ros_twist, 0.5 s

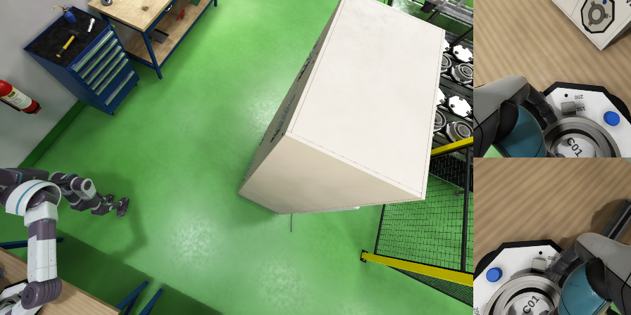R 726 5 149, 11 65 -75, -1 -75 -66, 49, tips 21 23 153, 29 92 154, 5 93 154. L 749 126 151, -16 -66 -74, -29 -68 67, 50, tips 22 -23 153, 31 -93 155, 7 -94 154. Base. Camera -66 1222 1769, -32 3 -95, -21 97 11

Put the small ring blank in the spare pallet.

right_twist: {linear: {x: 0.001, y: -0.003, z: -0.043}, angular: {x: 0.01, y: 0.01, z: 0.00}}
right_gripper: {position: 0.035}
right_thumb: {thumb_x: 0.000, thumb_y: 0.000, thumb_z: 0.000}
right_index: {index_x: 0.000, index_y: 0.000, index_z: 0.000}
right_middle: {middle_x: 0.002, middle_y: 0.000, middle_z: 0.001}
left_twist: {linear: {x: 0.001, y: -0.003, z: -0.042}, angular: {x: 0.01, y: 0.03, z: 0.01}}
left_gripper: {position: 0.035}
left_thumb: {thumb_x: 0.000, thumb_y: 0.000, thumb_z: 0.000}
left_index: {index_x: 0.000, index_y: 0.000, index_z: 0.000}
left_middle: {middle_x: -0.002, middle_y: 0.002, middle_z: -0.002}
cmd_vel: {linear: {x: 0.000, y: 0.000}, angular: {z: 0.000}}
